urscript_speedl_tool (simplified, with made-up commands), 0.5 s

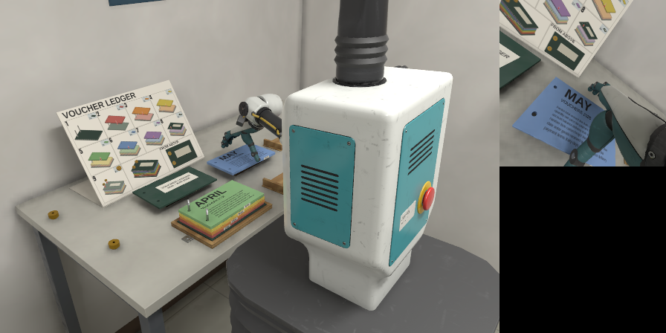R -46 606 1283, -4 100 0, -72 -3 69, 96, tips 15 -33 110, 21 126 111, 4 127 111, -13 127 108, -30 122 87. Base. Camera 651, -1 45 89, 100 2 0

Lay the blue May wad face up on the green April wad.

speedl(in_tool([0.000, -0.001, 0.028, 0.00, 0.00, 0.00]), a=5)
rq_move(0)
set_thumb([0.000, 0.000, 0.000])
set_index([0.000, 0.000, 0.000])
set_middle([0.000, 0.000, 0.000])
set_ring([0.000, 0.000, 0.000])
set_little([0.000, 0.000, 0.000])
set_base([0.000, 0.000, 0.000])
